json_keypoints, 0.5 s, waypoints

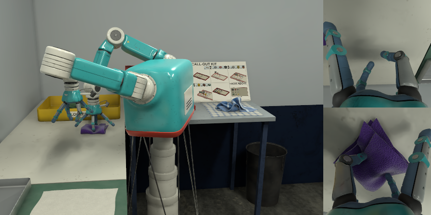R 376 -33 23, -1 0 -100, -31 95 0, 63, tips 0 -38 123, 96 0 109, 0 38 123, -96 0 108. L 325 256 160, 0 0 -100, -90 43 0, 25, tips 0 19 123, 95 0 110, 0 -19 123, -96 0 109. Base. Camera -384 1455 573, 25 -93 -26, -97 -26 0
{"right": {"points": [376.8, -32.5, 142.6, 388.7, -72.3, 22.7, 363.1, 6.3, 22.6], "thumb": [0.0, -38.3, 123.0], "index": [95.6, 0.0, 109.2], "middle": [0.0, 37.8, 123.1], "ring": [-96.2, 0.0, 108.3]}, "left": {"points": [325.0, 256.7, 280.4, 304.6, 266.2, 160.5, 345.1, 246.6, 160.4], "thumb": [0.0, 19.5, 123.0], "index": [95.0, 0.0, 109.7], "middle": [0.0, -18.9, 123.2], "ring": [-96.0, 0.0, 108.5]}, "base": [0.0, 0.0, 0.000]}

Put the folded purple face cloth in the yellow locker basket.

{"right": {"points": [376.6, -33.1, 138.9, 385.4, -64.2, 18.8, 365.1, -2.2, 19.0], "thumb": [0.0, -30.0, 123.0], "index": [96.4, 0.0, 108.7], "middle": [0.0, 28.5, 123.0], "ring": [-95.9, 0.0, 108.7]}, "left": {"points": [325.5, 256.9, 280.4, 305.2, 266.3, 160.4, 345.5, 246.6, 160.4], "thumb": [0.0, 19.9, 123.1], "index": [96.4, 0.0, 108.0], "middle": [0.0, -19.6, 123.1], "ring": [-96.0, 0.0, 108.8]}}
